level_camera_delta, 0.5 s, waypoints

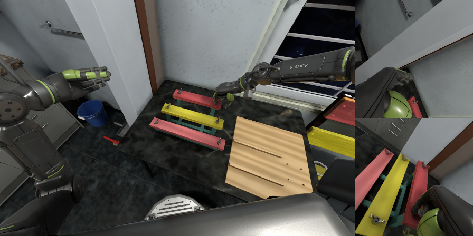R 209 469 451, 0 100 0, -86 0 52, 17, tips 16 22 125, 16 64 124, 6 43 74, -10 40 66, -21 39 59. L -218 228 352, 87 11 49, 49 -40 -78, 96, tips 15 12 123, 21 -106 124, 4 -106 125, -13 -107 122, -28 -104 102. Base. Head -8 52. Camera 661, 0 79 61, 100 0 0

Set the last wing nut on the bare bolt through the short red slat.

R495501524500500500504t500500500i499509502m500500500r500500499l500500500 L499501501 B500500500
